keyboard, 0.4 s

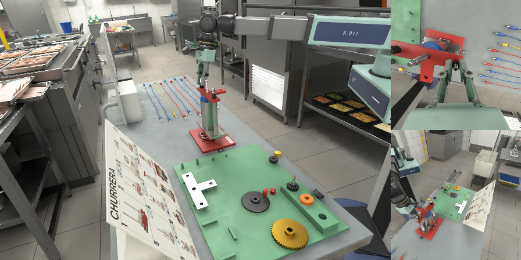R -3 321 992, -21 97 -14, -55 0 83, 16. Base. Camera 568, -5 49 87, 100 9 0

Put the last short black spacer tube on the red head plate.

> z12
